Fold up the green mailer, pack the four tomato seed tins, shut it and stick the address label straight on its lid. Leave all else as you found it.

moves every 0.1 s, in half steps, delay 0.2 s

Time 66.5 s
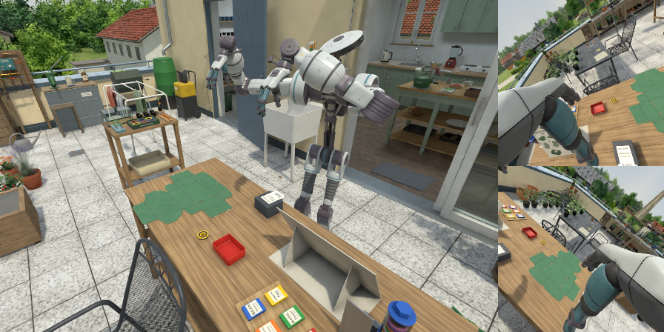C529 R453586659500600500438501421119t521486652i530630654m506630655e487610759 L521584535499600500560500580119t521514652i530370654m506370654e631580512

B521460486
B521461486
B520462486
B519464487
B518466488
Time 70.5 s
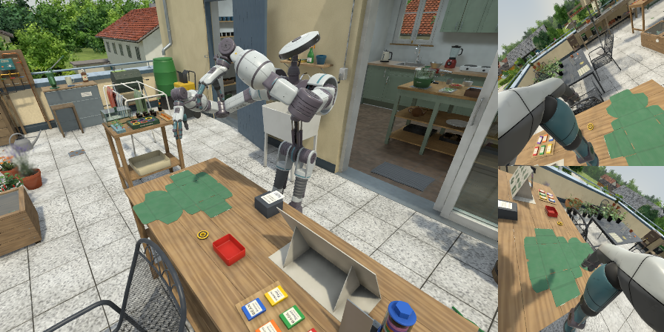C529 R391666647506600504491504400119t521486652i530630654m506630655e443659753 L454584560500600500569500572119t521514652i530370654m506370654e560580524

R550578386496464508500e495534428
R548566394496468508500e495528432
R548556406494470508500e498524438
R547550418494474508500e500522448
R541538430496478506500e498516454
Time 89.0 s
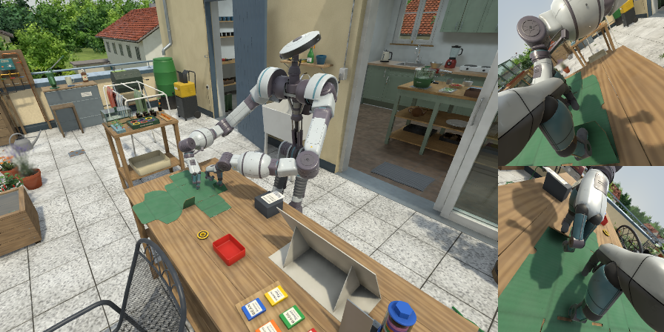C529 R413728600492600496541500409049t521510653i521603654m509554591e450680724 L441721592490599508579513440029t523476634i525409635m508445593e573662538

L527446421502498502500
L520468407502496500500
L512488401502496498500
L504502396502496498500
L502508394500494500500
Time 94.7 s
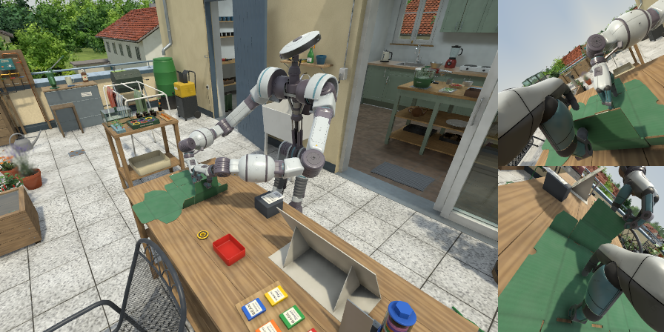C529 R413728600492600496541500409049t520508653i521602654m509554591e450680724 L425696561467592521578539452029t524476634i525409635m508444594e573658535

L450518558504500508500t500498499
L456522550504500506500
L462524546504498506500
L469528535
L475526527502500502500
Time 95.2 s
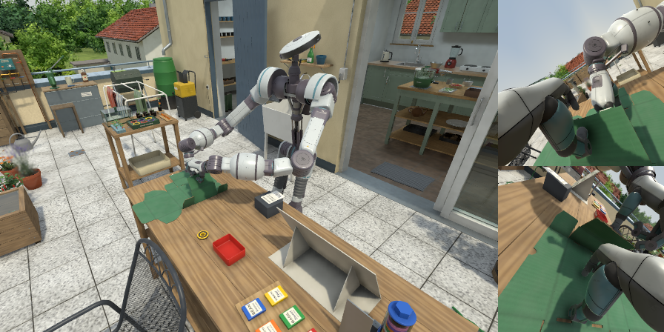C529 R413728600492600496541500409049t520508653i521602654m509554591e450680724 L414699575462589524576545453027t524474633i525409635m508446593e565662541

L484516513t500501500
hold
hold
L498504498
R502524502i501503501m500500501 L498498498t500503502i500498502
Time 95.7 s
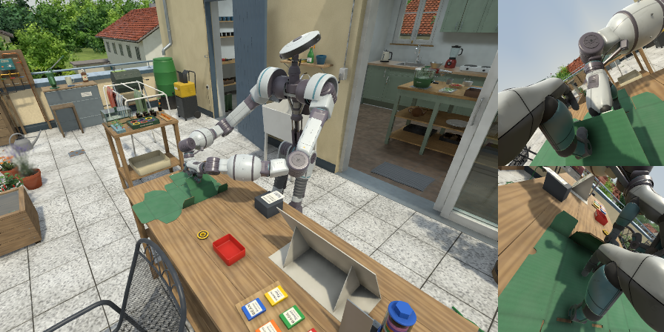C529 R413728600492600496541500409049t520509653i521602654m509554591e450680724 L410702580460588525575547453027t524475633i525409635m508446593e561665546

R498494510502500498500t501502501 L502466492498500496500t500507508i498495507e499468474
R497462522t501500501i501504501m500500501 L505432486494500490500t499512515i498495510
R494448546500500496500i500503500m500501501 L507404482492500488500t495513516i497491515
R499464574498500494500i500502500 L514410489491500486500t493510512i498491512
R504500594496500490500 L520450511485504481500t498505506i499489507
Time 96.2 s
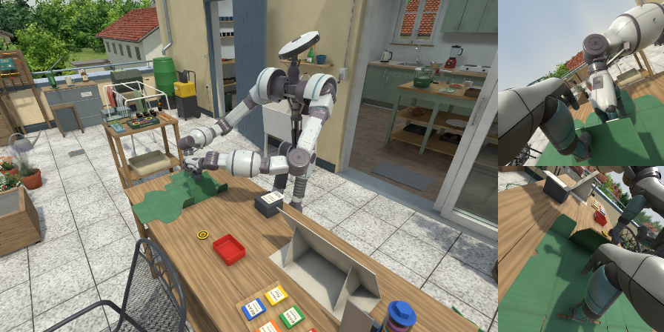C529 R411721604493600496541499409051t521509654i521606655m509554592e448677729 L411689577464591521577541452044t522488648i522401648m508446593e561655539

R502514596494498490500 L521480533479510477500t502507502i500490502
R498520596496498490500 L520494541475512475500t505509500i501490501e462434489
R500522594496500490500 L522498539473512473500t503511499i500490500
R502520592496500490500 L524498539473512473500t500511499i500490500
R503518588496500490500 L523504537475510475500t499511499i500490499
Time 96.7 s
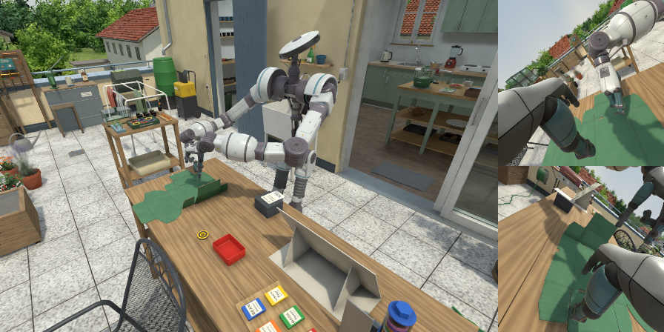C529 R412722629501600491541492409052t521509654i522608655m509555592e453673751 L417682584484599505579516441067t523501654i521382655m508446593e553638534

R502514556 L515538525485506483500t499509498i500492498
R501510522 L506576510t500505499
R500506500 L502604498i500497499e503546516
L500602494500500500500e505544516
L502596498e507544518
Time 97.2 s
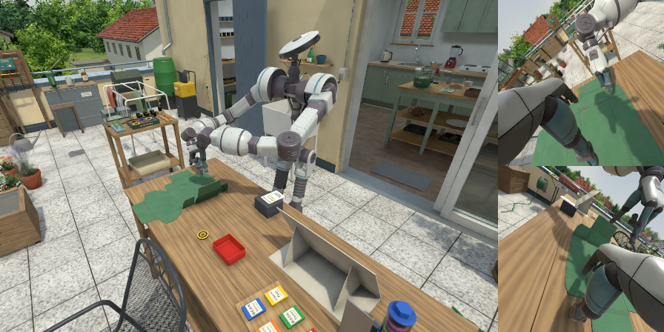C529 R412725641505599489540488409052t521509654i522608655m509555592e457670761 L421694589497600494577499436085t521513652i521371653m508446593e548637538

L504598500e509548518
L508598496e511548518
L510594490e513544516
L508572488e510532512
L506548492
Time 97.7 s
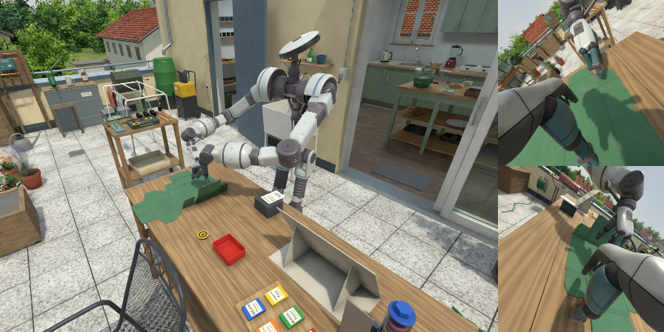C529 R412724641505599489540488409052t521509654i522608655m509555592e457670761 L422719587497600494577499436085t521514652i521371653m508446593e550649542

L504526498
L504516500
hold
hold
hold
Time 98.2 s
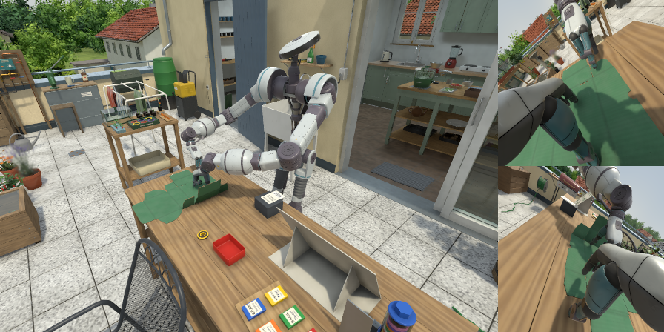C529 R412724641505599489540488409052t521509654i522608655m509555592e457670761 L423726586496600494577499436085t521514652i521371653m508446593e551652543

hold
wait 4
L504498502
hold
hold
hold
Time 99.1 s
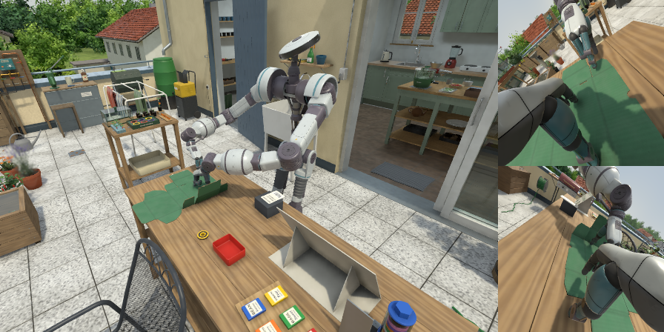C529 R412725641505599489540488409052t521509654i522608655m509555592e457670761 L423726586496600494577499436085t521514652i521371653m508446593e551652543

hold
L500506500
L500512500
L500516500
L500514500
L500518500500500500500i501500500
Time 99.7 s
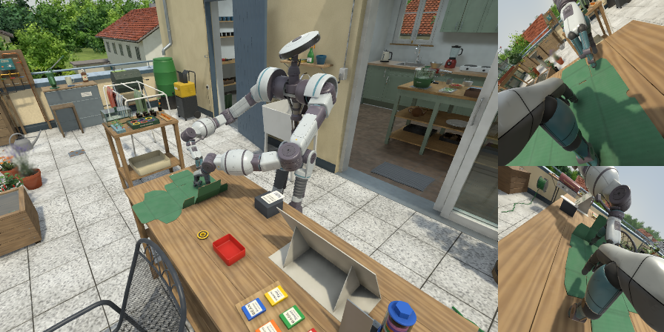C529 R412725641505599489540488409052t521509654i522608655m509555592e457670761 L423727586496600494577499436086t521514652i521370653m508446593e551653543

L500524500
hold
hold
Lt501497501
Li502498500
